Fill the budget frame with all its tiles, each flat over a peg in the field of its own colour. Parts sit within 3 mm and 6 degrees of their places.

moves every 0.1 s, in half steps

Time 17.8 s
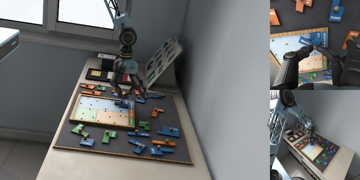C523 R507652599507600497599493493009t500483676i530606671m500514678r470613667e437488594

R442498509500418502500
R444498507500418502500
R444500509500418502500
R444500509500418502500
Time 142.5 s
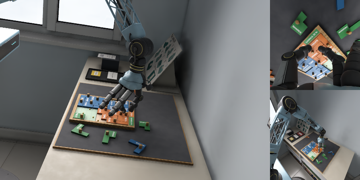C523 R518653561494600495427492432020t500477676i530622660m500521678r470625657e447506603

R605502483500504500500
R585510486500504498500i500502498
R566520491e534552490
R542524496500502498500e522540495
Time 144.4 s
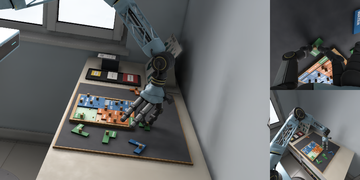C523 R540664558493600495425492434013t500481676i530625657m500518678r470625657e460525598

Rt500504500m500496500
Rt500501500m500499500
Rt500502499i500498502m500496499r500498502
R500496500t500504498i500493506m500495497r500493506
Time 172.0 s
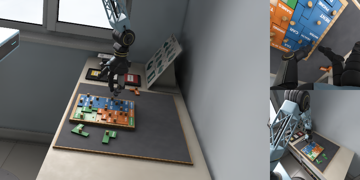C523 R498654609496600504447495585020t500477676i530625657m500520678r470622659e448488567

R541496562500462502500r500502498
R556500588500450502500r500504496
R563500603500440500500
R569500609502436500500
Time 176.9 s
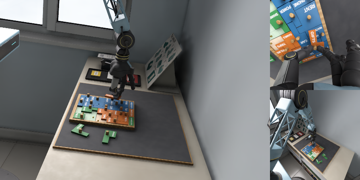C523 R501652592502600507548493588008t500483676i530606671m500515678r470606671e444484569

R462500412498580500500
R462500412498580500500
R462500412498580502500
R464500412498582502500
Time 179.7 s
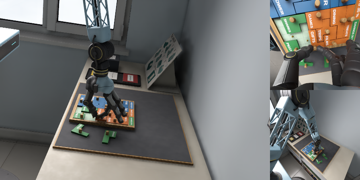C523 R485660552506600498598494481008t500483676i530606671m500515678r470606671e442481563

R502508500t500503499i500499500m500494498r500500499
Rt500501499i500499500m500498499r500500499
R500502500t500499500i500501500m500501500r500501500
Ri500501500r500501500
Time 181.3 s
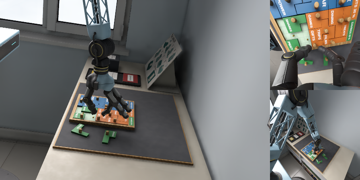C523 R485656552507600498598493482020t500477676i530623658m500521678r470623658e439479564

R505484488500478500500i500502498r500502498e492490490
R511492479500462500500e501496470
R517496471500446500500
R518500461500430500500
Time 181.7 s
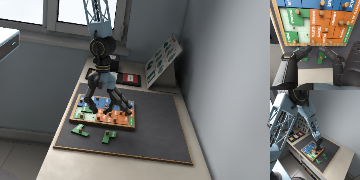C523 R487653549507600500600493506020t500477676i530623659m500521678r470623659e439477558

R522500455500420500500i500503497
R524500455500416500500
R522498455500414500500
R522500455500414500500
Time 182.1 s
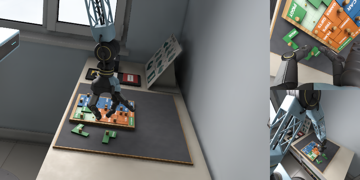C523 R491653540505600504580494560020t500477676i530622659m500521678r470623659e440478541

R522500455502418500500
R522500459502424500500
R518502463500432500500
R515512471500444500500
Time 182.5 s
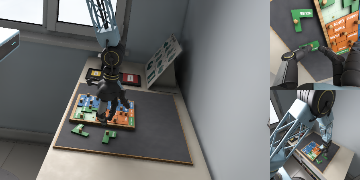C523 R495653531502600506536493593020t500477676i530622659m500521678r470623659e441481525

R511522479500460500500
R507522486500474500500
R504516492500486498500
R500508498500494498500
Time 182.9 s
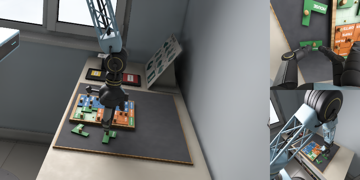C523 R497657528501600507515493599020t500477676i530622659m500521678r470623659e443485519

R500504500500498500500
R500500500
hold
hold
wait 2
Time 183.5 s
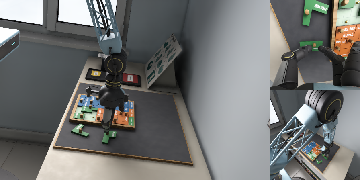C523 R497658528501600507514493599020t500477676i530622659m500521678r470623659e443486519

R500512498
R500524498502502500500
R500530498
R500524500t500503499i500502498m500499500r500502498
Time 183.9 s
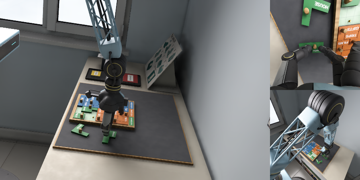C523 R497662528501600508515492599020t500477676i530622659m500521678r470623659e445489517

R500514500t500506499m500496500
R500508500
Rt500505500i500503497m500496500
Rt500504500m500495500
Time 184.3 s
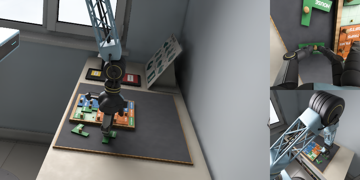C523 R497664528501600508515492599011t500483676i530621660m500517678r470622660e447490517

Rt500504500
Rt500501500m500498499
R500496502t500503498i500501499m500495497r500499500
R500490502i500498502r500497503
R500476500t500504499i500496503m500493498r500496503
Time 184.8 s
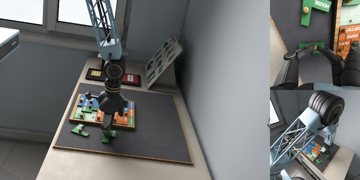C523 R497663528501600508515492599009t500483675i530619662m500516677r470618663e446490517

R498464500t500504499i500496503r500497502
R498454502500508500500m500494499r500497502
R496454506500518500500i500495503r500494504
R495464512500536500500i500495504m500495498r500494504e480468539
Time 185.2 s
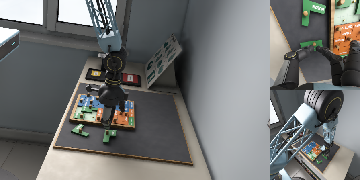C523 R497655529501600508521492598002t500486675i530614665m500511677r470614666e441484519

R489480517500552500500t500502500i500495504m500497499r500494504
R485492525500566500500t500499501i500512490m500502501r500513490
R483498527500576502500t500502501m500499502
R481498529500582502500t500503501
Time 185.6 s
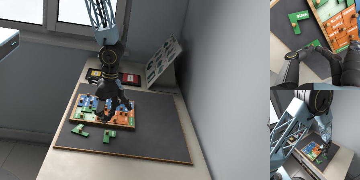C523 R494652533504600506560492580001t500487675i530618663m500511677r470621661e439479530

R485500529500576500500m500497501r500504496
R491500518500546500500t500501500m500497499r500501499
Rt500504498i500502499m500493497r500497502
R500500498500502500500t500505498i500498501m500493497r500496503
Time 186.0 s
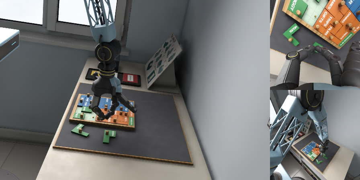C523 R492652536506600504584493554000t500489676i530620661m500509678r470621660e439478538

Rt500503499i500497502m500495498r500496503
Rt500503499i500495504
R502500498500496500500t500502499m500496498r500505496
R502502494500486500500t500497500i500501499m500502500r500505496
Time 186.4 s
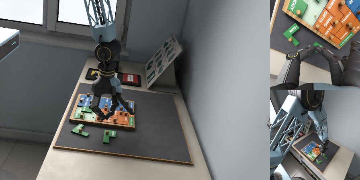C523 R492652536506600504584492554000t500489676i530616664m500509678r470613666e439478538

R506506490500470500500t500491500i500507494m500509500r500505496
R509506484500448500500t500489500i500509492m500511500r500505496
R513506477500432500500
R515502473500422500500i500503497r500505496
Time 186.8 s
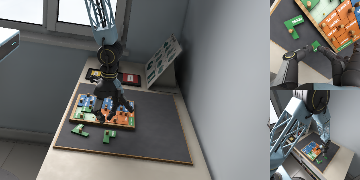C523 R494653533504600506562493578015t500480676i530624658m500518678r470618663e440480530

R513506475500426500500r500505496
R513514479500438500500r500505496
R509522486500454500500r500505496
R506520490500472500500
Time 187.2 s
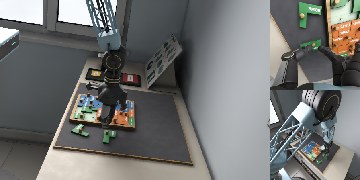C523 R496656529501600507522493597019t500478676i530624657m500520678r470623659e442484520

R502514496500484498500
hold
Rr500502498
R500500500
hold
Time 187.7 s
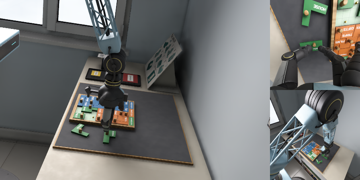C523 R497658529501600508515492599019t500478676i530624657m500520678r470623659e443486518

Rr500503497
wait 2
R502514498500500502500
R502526498
R502532498
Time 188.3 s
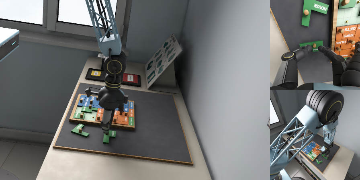C523 R497660528500600508515492599019t500478676i530624657m500520678r470622659e444488518

R500524500t500502500m500499500r500502498
R498514500t500505500m500495500
R500508500
Rt500505500m500495500
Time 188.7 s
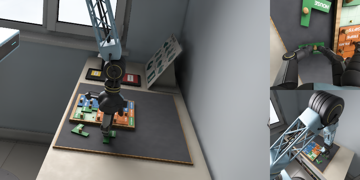C523 R497664528500600507515493599013t500481676i530624657m500517678r470622660e447490517

Rt500505500m500499500
Rt500505500
Rt500501500i500500501m500496499
R498498502t500502498i500497503m500492497r500499500
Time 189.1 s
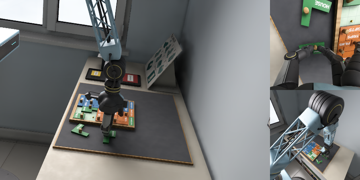C523 R497664528501600507515493599010t500484676i530625657m500517678r470621660e447490518

R498490502i500493506r500497503
R500476502t500504498i500493506r500496503
R500464500i500492506m500494498r500497502
R498454502500508500500i500492506r500497502
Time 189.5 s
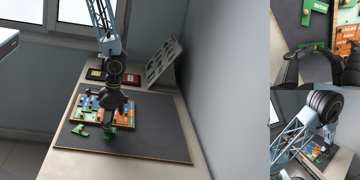C523 R497659528501600507515493599009t500483675i530616664m500515678r470615665e444487518

R496454506500520500500i500492506r500495504
R493462512500536500500i500492505r500494504
R489478519500552502500r500496502
R485490523500568502500r500499500
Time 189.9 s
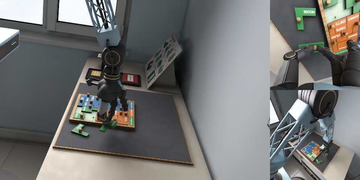C523 R495652531502600507543493590009t500483675i530607670m500515678r470609669e439481523

R485498527500580500500i500498501r500497501
R483500529500584500500r500496503e500486576
R481500529500586502500
R481500529500584502500
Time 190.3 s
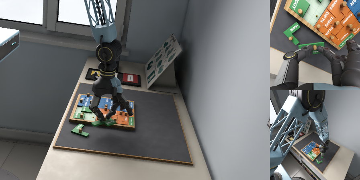C523 R492652537505600504586493550009t500483675i530606671m500515678r470607671e439478537

R483500529500584500500
R483500529500586500500
R483500531500586502500r500501499
R483500531500584502500
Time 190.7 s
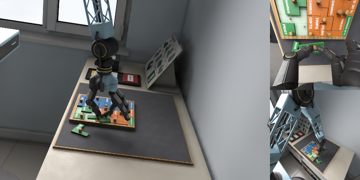C523 R488652542506600501600494492009t500483675i530606671m500515678r470606671e438477552

R483500529498584500500
R483500529498586500500r500499500
R483500531500586502500
R483500529500586502500
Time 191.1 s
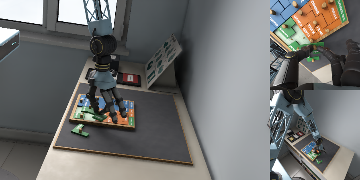C523 R485652548505600497577494437009t500483675i530606671m500515678r470605671e437478568

R483500529500584502500
R481500529498584500500
R483502529498584500500e484522595
R485500527498580502500e484524589
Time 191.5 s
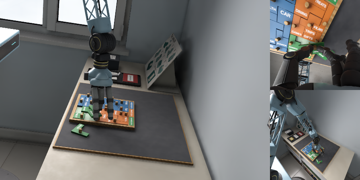C523 R482652554502600494529494404009t500483675i530606671m500515678r470605671e434481586

R487500525500572502500e485524575
R489504519500558500500
R491508514500544500500
R494514508500528500500
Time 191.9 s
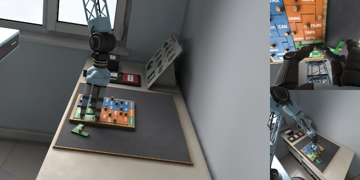C523 R479653557499600494490494401009t500483675i530606671m500515678r470605671e432485598

R498516506500516502500
R498514502500508502500
R500508500
R500504500
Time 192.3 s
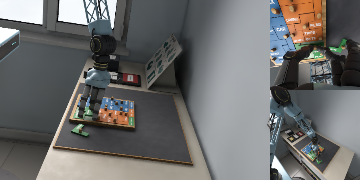C523 R479655558498600494485494401009t500483675i530606671m500515678r470605671e433488600

R500500498500500498500
R500500500
hold
hold
hold
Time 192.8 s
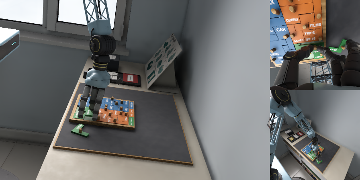C523 R479656558499600494485494401009t500483675i530606671m500515678r470605671e433487600

hold
R498506498
R500514498500500502500
R500518498
R500516500
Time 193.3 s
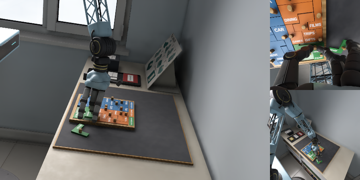C523 R479658558498600494485494401009t500483675i530606671m500515678r470605671e435489599

R498512500
R500510500
R502508498
R502508498t500503499m500496499
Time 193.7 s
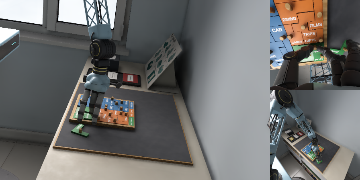C523 R479660558498600494485493401009t500483675i530606671m500515678r470605671e437490599

Rt500501500m500498500
R500504500t500499500m500501500
hold
Rt500499500
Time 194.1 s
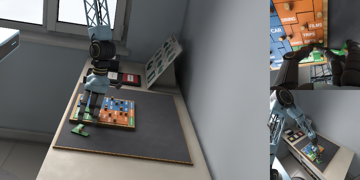C523 R479661558498600494485494401011t500482676i530606671m500516678r470605671e437491599

Rt500499500m500501500
Rt500497500m500503500
Rt500496500m500503500
Rt500497500i500501499m500503500r500501499
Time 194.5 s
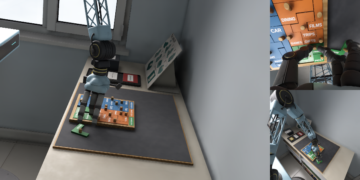C523 R479661558498600494485494401016t500479676i530606671m500518678r470605671e437491599

R500498500i500510494r500510494
R500490500i500513492r500512492
R500480500i500512491r500513491
R500472500i500508493r500510493
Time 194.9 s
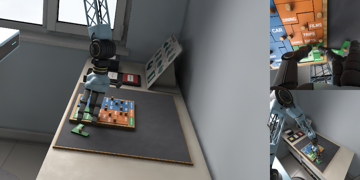C523 R479659558498600494485494401019t500478676i530619662m500520678r470617663e436490599

R500470498i500505496r500507494
R498476500498500500500i500505496r500504496
R498486502i500505496
R498494502498500500500i500505496r500502499
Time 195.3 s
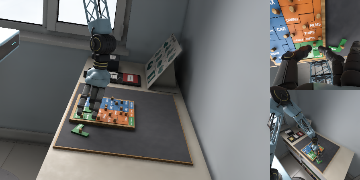C523 R479654558498600493485493401019t500478676i530621660m500520678r470623658e432487600

hold
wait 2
Ri500503497
hold
hold
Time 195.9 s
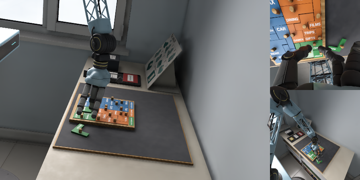C523 R479654558498600493485493401019t500478676i530623659m500520678r470625657e432487601

R497496488500510500500
R493494470500524500500
R483496441500544500500e514506491
R476498417500562500500
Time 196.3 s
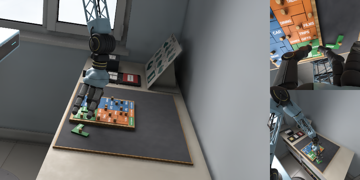C523 R477653552497600493469492405019t500478676i530622659m500520678r470625657e433487600

R473500399500576500500
R473502393500580500500
R474512407500570500500
R481520429500554500500
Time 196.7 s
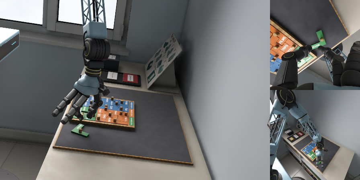C523 R472654532494600496426493433019t500478676i530622659m500520678r470625657e441491593

R488522455498534500500
R493516472498520500500
R495508488500510500500
R498504494e506510504
